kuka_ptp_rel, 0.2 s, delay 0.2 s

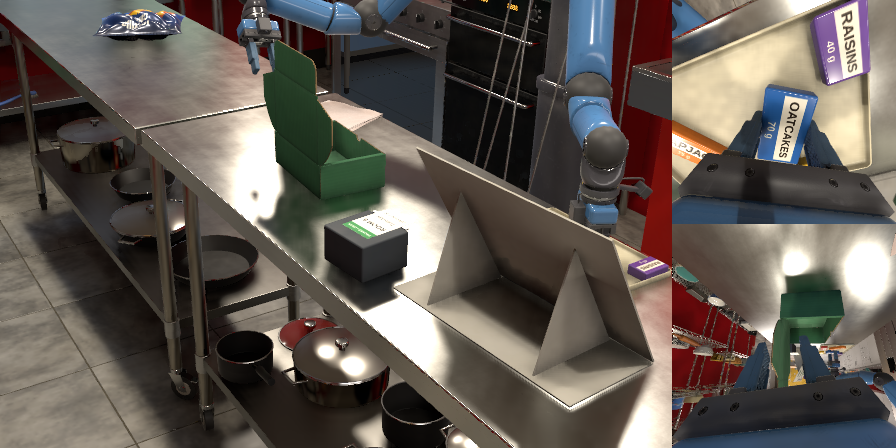R joints 23 37 75 50 -110 -93, 633 -273 1167, 18 70 -69, -98 9 -17, 43. L joints 50 27 72 0 -99 -80, 410 611 990, -1 -1 -100, 49 87 -1, 57. Torso joints 845. Base. Camera 1586 1641 1801, -46 -77 -44, -86 52 0

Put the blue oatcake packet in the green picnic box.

R: PTP_REL {A1 0.06, A2 0.00, A3 0.03, A4 0.04, A5 -0.05, A6 -0.01}
L: PTP_REL {A1 -0.54, A2 -0.06, A3 6.33, A4 0.21, A5 -5.95, A6 0.85}
L: GRIP(46.5)
